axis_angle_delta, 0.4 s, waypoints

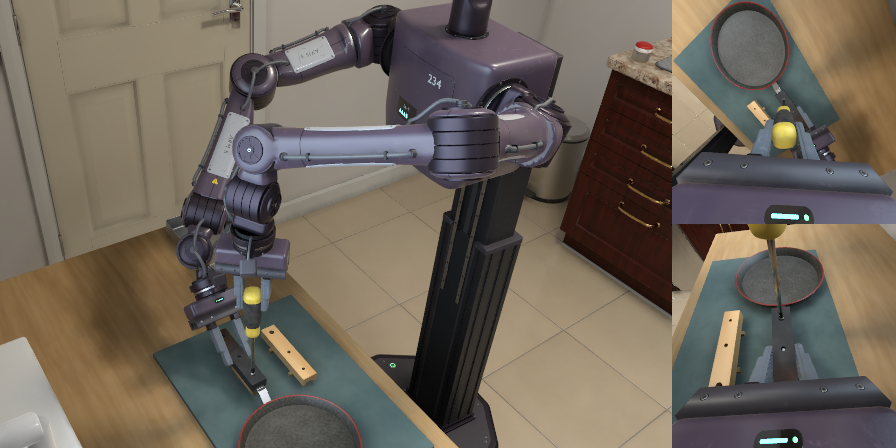R 562 95 56, -7 73 -68, 100 9 -1, 30. L 558 153 240, 0 0 -100, 82 -57 0, 29. Base. Camera 925 927 1042, -45 -67 -60, -86 51 7

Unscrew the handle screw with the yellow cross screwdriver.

right position: 0.0 0.1 -0.1; rotation: 0.17 -0.21 -0.96 0.1; gripper: 0.0
left position: -0.2 0.1 -0.2; rotation: -0.01 0.00 1.00 54.8; gripper: 0.0
base: 0.0 0.0 0.0
